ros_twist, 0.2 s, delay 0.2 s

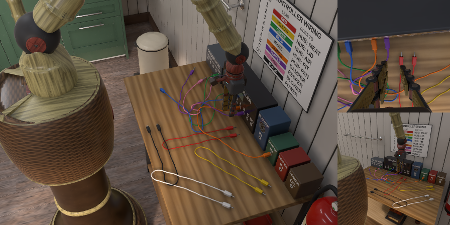R 663 -68 96, 1 1 -100, -5 -100 -1, 28. Base. Camera 160 -952 1088, 19 68 -71, 96 -29 -3

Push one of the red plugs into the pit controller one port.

twist: {linear: {x: -0.021, y: -0.074, z: -0.089}, angular: {x: 0.01, y: 0.01, z: -0.03}}
gripper: {position: 0.028}
cmd_vel: {linear: {x: 0.000, y: 0.000}, angular: {z: 0.00}}
